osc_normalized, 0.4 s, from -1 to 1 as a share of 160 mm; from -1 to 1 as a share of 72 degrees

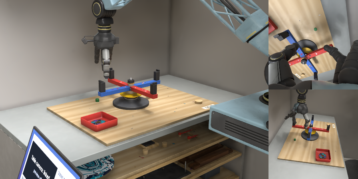R 829 210 169, 2 0 -100, 89 -45 2, 85, tips 0 -62 176, 30 125 157, 0 46 176, -30 124 157. Camera -523 1038 559, 77 -57 -29, -59 -81 0

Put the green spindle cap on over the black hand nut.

[0.153, 0.136, -0.350, -0.003, -0.009, 0.231, 0.27, 0.000, 0.062, -0.011, 0.000, 0.000, 0.000, 0.000, -0.083, -0.078, 0.000, 0.000, 0.000]
